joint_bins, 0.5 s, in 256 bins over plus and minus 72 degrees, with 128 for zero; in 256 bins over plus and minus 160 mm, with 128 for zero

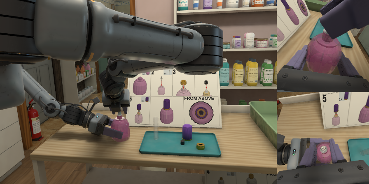R joints 80 21 -100 106 -37 -39 -67, 510 89 121, 54 48 -69, 67 -75 0, 36. L joints 64 49 -119 101 27 -1 -116, 510 86 35, 57 -76 -31, -80 -60 0, 75. Torso joints 756. Base. Camera -92 -607 420, 69 68 -24, 69 -72 -4

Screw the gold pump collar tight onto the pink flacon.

132 133 131 136 119 129 133 143 128 128 128 128 128 128 128 176 128 128 128 128
